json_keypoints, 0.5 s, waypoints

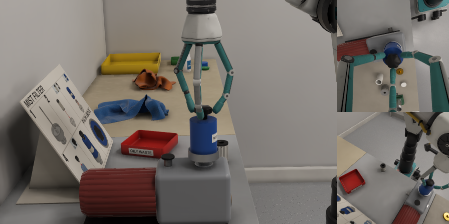R 449 274 262, 0 1 -100, -73 68 0, 43, tips 0 -28 199, 24 14 199, -24 14 200. Camera 508 1305 577, 1 -96 -30, -100 0 -3
{"arm": {"points": [449.0, 272.8, 381.7, 471.9, 252.3, 261.6, 425.9, 294.8, 261.8], "thumb": [0.0, -27.5, 199.0], "index": [24.0, 13.9, 199.1], "middle": [-24.3, 13.8, 199.6]}}

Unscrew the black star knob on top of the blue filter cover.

{"arm": {"points": [449.3, 272.2, 382.0, 466.9, 260.5, 261.8, 430.8, 285.4, 262.1], "thumb": [0.0, -16.8, 197.9], "index": [11.7, 6.6, 197.0], "middle": [-11.1, 6.4, 196.6]}}
